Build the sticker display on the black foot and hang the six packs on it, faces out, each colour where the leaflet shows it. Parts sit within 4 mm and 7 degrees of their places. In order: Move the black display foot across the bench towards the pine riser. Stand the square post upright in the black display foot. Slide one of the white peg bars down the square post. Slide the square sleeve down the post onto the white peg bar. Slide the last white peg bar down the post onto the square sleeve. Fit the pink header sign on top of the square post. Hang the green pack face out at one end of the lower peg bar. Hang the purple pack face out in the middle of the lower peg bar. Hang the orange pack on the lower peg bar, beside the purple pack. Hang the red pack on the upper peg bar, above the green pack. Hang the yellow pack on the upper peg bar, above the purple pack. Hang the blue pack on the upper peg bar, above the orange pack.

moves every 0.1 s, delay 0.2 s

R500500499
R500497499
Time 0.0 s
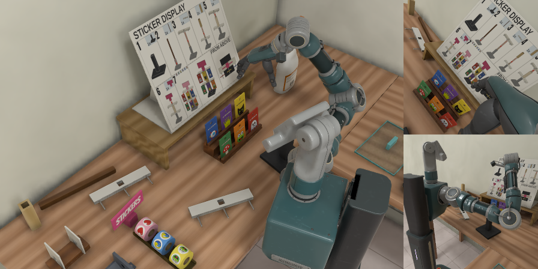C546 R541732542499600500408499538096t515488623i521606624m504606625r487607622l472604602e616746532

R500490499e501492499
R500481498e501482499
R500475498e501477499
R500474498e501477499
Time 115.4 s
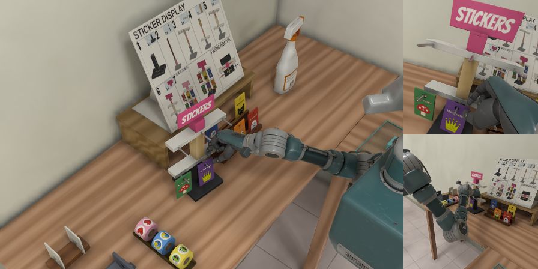C546 R504764487447585497442466574004t515533624i516561626m507543572r490540565l478539559e623762468

hold
hold
hold
hold
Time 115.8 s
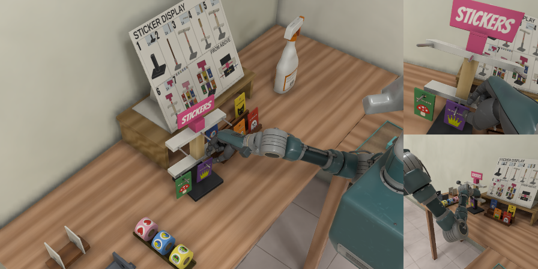C546 R504764487447585497441466574004t515533624i516561626m507543574r490540566l478540559e623762468

hold
hold
hold
hold
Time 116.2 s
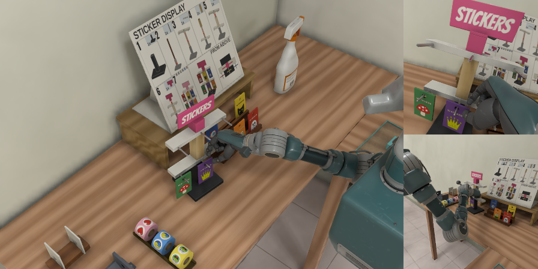C546 R504764487447585497441466574004t515533624i516561626m507543574r490540566l478540559e623762468

R505499500502500502500
R511498499504500503500
R521497490504500503500
R527496482502500501500
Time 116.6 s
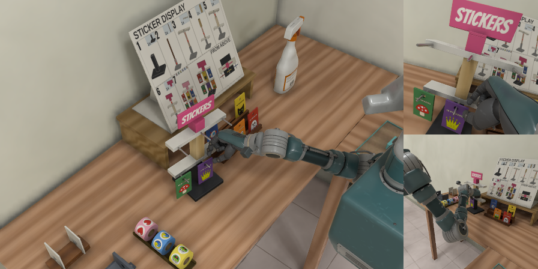C546 R506764487445584499442463573004t515533624i516561626m507543574r490540566l478540559e626762468

R530496485499499499500
R528495497498499497500
R528493514497498495500e527479523
R528493528495497493500
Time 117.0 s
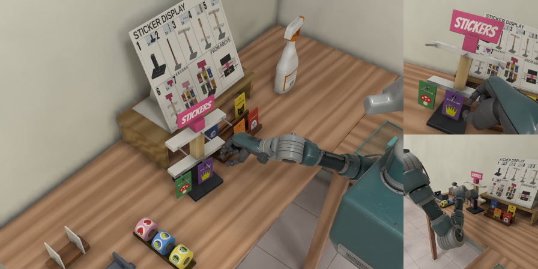C546 R517762483445584500442462572004t515533624i516561626m507543574r490540566l478540559e634763466

R523495541494497492500
R515498549493497492500
R507503554493496492500
R504506556493496493500
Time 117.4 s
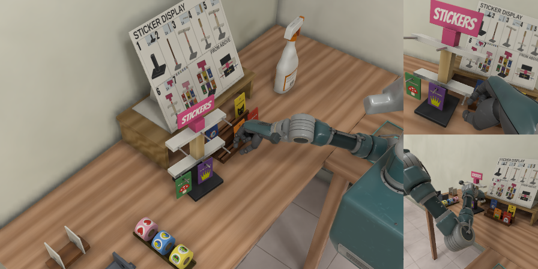C546 R527761496453588492436473572004t515533624i516561626m507543574r490540566l478540559e644753476

R503509556493496493500
R504509555493495494500
R505511555492494494500
R507512552492495494500
